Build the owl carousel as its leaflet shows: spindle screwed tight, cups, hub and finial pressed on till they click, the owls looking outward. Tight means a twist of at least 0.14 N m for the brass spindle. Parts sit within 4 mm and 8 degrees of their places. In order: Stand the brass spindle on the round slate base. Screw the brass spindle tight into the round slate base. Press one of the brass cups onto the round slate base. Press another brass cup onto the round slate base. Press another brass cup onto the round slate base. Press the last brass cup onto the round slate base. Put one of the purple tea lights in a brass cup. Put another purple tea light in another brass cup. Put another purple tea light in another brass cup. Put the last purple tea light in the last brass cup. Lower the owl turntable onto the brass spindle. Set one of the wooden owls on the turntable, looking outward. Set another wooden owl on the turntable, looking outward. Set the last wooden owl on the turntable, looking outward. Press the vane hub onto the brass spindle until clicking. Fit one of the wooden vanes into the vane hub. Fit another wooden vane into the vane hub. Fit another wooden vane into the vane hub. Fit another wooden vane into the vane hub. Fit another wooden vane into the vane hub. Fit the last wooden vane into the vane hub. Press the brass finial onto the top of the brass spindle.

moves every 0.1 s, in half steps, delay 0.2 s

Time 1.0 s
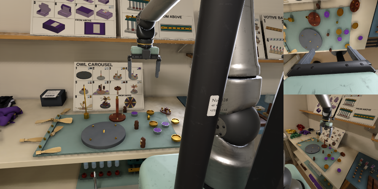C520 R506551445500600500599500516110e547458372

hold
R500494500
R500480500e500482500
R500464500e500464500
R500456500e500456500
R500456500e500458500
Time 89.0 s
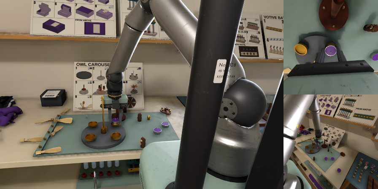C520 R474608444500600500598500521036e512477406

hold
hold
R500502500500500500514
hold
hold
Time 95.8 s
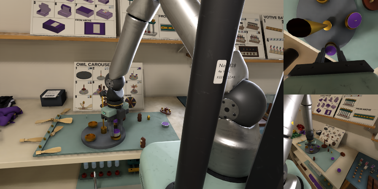C520 R478606417500600501564499577036e515467397

R500504500
R502510499
R502514499
R500512500
hold
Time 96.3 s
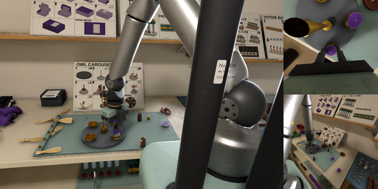C520 R478607417500600501564499577036e514468397

R500502500
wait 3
R500500500499500498514
hold
hold
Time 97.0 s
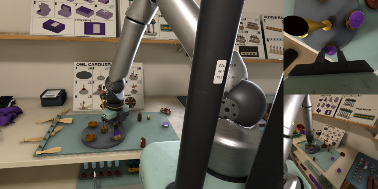C520 R478609417500600501564499577036e513469397

hold
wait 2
R500480500
R506462504
R537464521500506500500
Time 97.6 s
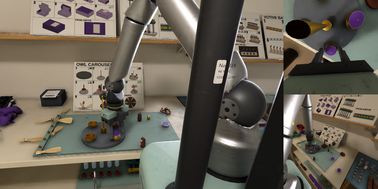C520 R478609417501600501564499577050e513469397

R567478541500514500507
R583490552498520501500
R583496552498522501500
R583502552500524500500
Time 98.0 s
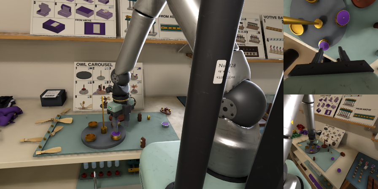C520 R486602422501600501568499573055e522464397

R584502554500526500500
R585502553500526500500
R585504553500526500500
R585504551500526500500
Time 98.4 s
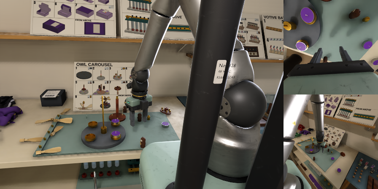C520 R505602434500600500580500560057e533463403

R585506551500524500500
R583508552500520500500
R578510550500518500500
R559516536502514499500
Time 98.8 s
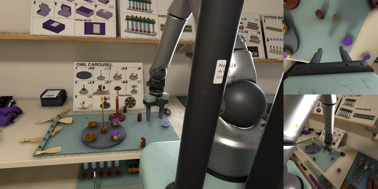C520 R524603445500600500590500543057e544464408

R535522520
R513516510500502500500
R503506503
hold
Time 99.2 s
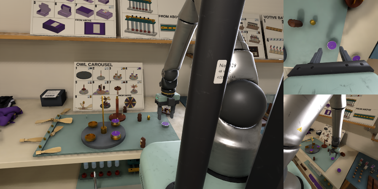C520 R537606453500600500594500534057e550467414

hold
R500516500
R500534500
R498540501
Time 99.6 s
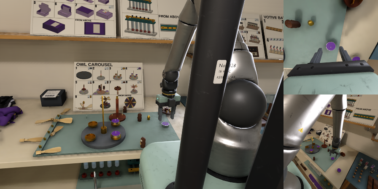C520 R537607453500600500594500533057e551468414

R500536500
R502522499
hold
R500500500
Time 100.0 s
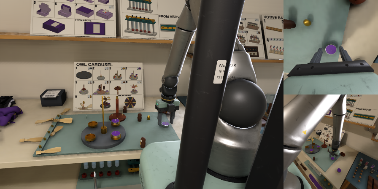C520 R537615453500600500594500533057e549473419

hold
R500500500500500500474
hold
hold
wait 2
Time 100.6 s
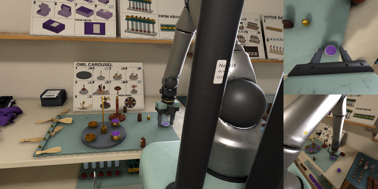C520 R537615453500600500594500533057e549473420

hold
hold
hold
R500478500500500500494
R500458500
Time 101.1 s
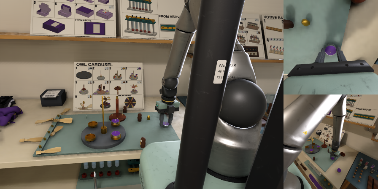C520 R537615453500600500594500533036e549473420

R499468498
R500490500
hold
hold
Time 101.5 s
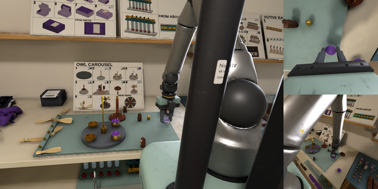C520 R537610453500600500594500533036e550469416

R481482497
R461464495
R435456491
R412458487
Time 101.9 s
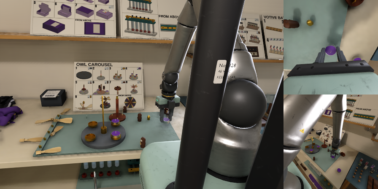C520 R536608453499600500594501533036e550468415

R398472485
R394490482500498500500
R393500485
R391500483
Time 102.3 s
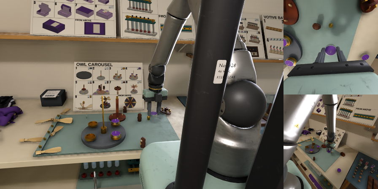C520 R518600450500600500594500533036e540464408

R391500483500498500500
R391500483
R393500485
R393500485
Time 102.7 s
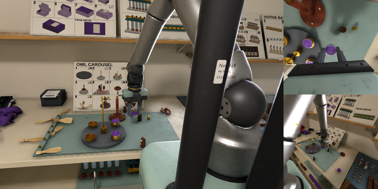C520 R494599447500600500594500535036e527467406

R391500483501498502500
R391502483
R393504485
R401510486500498500500
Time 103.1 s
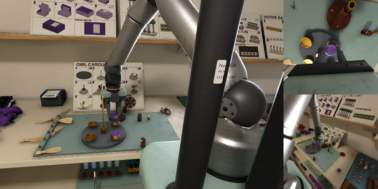C520 R470599443500600500594500535036e514473403

R430526489
R465538493
R488526498
hold
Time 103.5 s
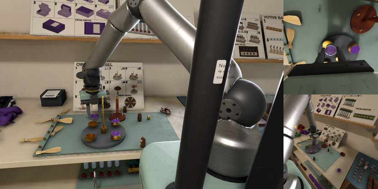C520 R449602440500600500593500536036e502482402

R501500502
hold
hold
hold
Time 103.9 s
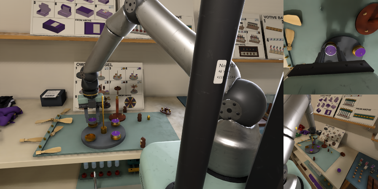C520 R448606440500600500593500536036e501484402

R500504500
R500510500
R500514500
R500514500
hold
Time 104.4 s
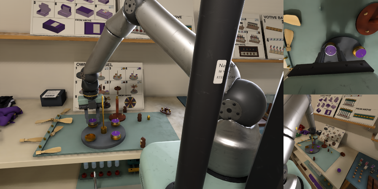C520 R448607440500600500593500536036e500485403

hold
R500502500500500500514
hold
hold
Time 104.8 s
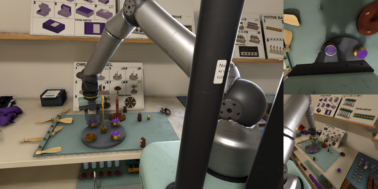C520 R448608440500600500593500536037e500486403

hold
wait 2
R502476499e513484499
R506452499e524468494
R535442505
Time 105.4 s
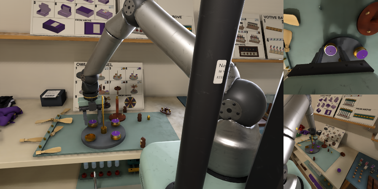C520 R448608440500600500593500536050e500486403

R564446508500500500507
R588464513500502500500
R599484512
R602496511
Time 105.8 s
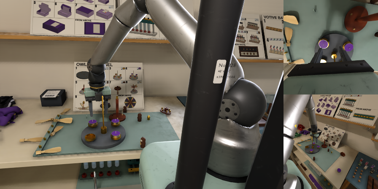C520 R458596441499600501593500536057e508476402

R604500510
R603500508
R605500506
R603500502
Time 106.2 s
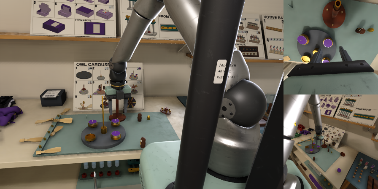C520 R480595444499600500593500536057e520468402

R603500502500502500500
R604500499
R606500498
R604500499499502498500
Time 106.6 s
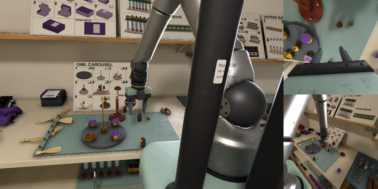C520 R503595444499600501594501535057e532463403

R604500499
R604500499
R603500497
R604500499
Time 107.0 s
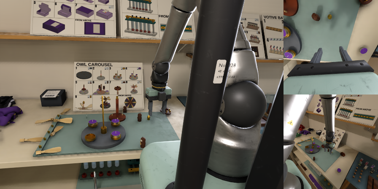C520 R527595444500600500594500534057e544459402

R606502498
R603508497
R601514498500502500500
R595532499
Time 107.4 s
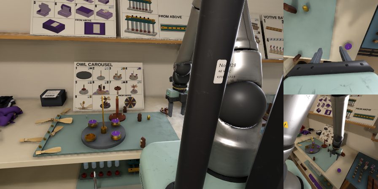C520 R550596443500600500594500534057e557457402

R582548498
R552552500
R524548501
R507530501
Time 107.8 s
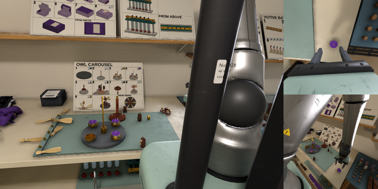C520 R569604443499600500594501533057e570461406

hold
hold
hold
R500518500
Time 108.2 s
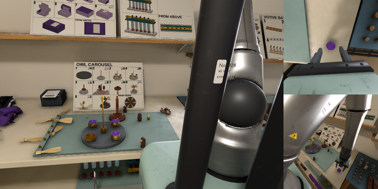C520 R571609443500600500594500533057e572465412

R500534500
R499540503
R498536501
R500522500
